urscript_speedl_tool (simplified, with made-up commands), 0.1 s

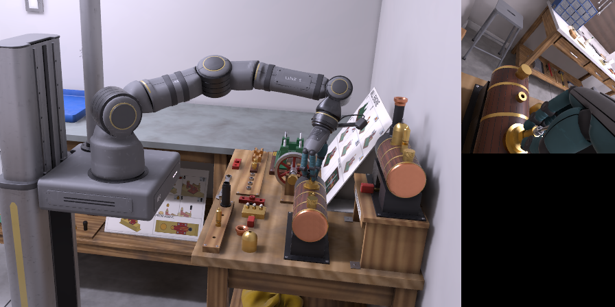R 219 479 1183, 1 100 1, -67 1 -74, 5, tips 12 28 104, 21 47 106, 4 45 104. Base. Camera 636, 1 34 94, 100 -4 0

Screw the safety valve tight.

speedl(in_tool([0.004, 0.000, -0.002, 0.02, -0.02, -2.24]), a=5)
rq_move(225)
set_thumb([0.000, 0.000, 0.000])
set_index([0.008, 0.010, 0.002])
set_middle([0.007, 0.014, 0.002])
set_base([0.000, 0.000, 0.00])
